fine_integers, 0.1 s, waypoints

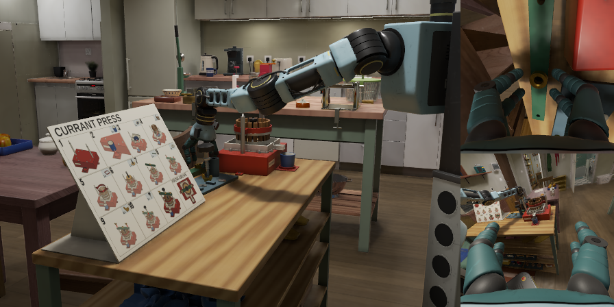R 305 -288 300, 51 84 -19, 81 -54 -22, 112, tips 19 -66 131, 19 66 131, -19 66 131, -19 -66 131. L 593 478 42, 14 10 -98, -79 -59 -18, 42, tips 19 29 131, 19 -29 131, -19 -29 131, -19 29 131. Base. Camera -928 1065 424, 89 -41 -21, -42 -91 0
30498,-28791,30040,-18255,-7685,-13165,11170,1858,-6588,13114,1857,6570,13121,-1857,6570,13121,-1857,-6572,13120,59301,47766,4156,-26653,13382,-1236,4206,1889,2929,13138,1857,-2897,13124,-1857,-2883,13129,-1857,2879,13115,0,0,0

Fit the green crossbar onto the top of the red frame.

30492,-28796,30047,-18317,-7698,-13113,11170,1858,-6583,13116,1857,6567,13123,-1857,6567,13123,-1857,-6567,13123,59322,47652,2159,-26667,13244,-1375,4143,1890,2775,13104,1857,-2912,13130,-1857,-2867,13147,-1857,2908,13151,-77,44,-5
